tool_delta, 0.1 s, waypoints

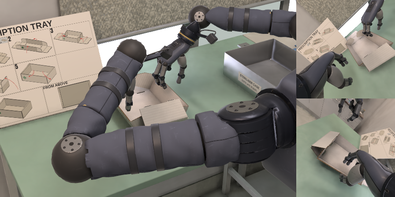R 63 789 1328, 0 100 0, -90 0 -43, 38, tips 16 22 123, 23 75 125, 6 76 125, -10 40 65, -21 39 58. L -76 719 1115, 0 100 0, 40 1 -92, 46, tips 15 -16 124, 24 -78 125, 6 -77 125, -10 -40 66, -21 -40 59. Base. Camera 882, -1 54 84, 100 1 0

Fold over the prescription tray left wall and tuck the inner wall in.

R500500499501500501508t499493501i500502501m500502501r500500502l500500501 L500500500499500500501t500500500i500502500m500500500r500500500l500500499 B500500500
